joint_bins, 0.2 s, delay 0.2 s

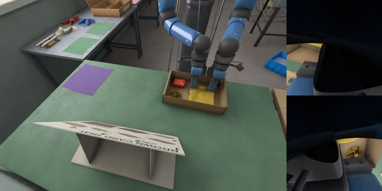R joints -40 6 88 -6 -84 -50, 427 50 26, 20 4 -98, 98 0 20, 3. L joints -13 -8 103 -1 -83 -77, 425 142 23, 20 -3 -98, -98 -1 -20, 4. Torso joints 751. Base. Camera 987 -4 578, -59 -27 -76, -32 94 -9

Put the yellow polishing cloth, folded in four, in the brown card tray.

129 129 127 134 119 128 0 129 130 127 131 116 127 3 128 128 128 128
